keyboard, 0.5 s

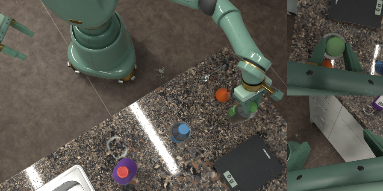R -407 910 406, 76 60 -26, 1 -42 -91, 110. L 375 945 192, 26 87 -41, -86 2 -50, 35. Camera 1125, 0 97 24, 100 0 0

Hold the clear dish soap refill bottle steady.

L> r1 w1 e39 x10
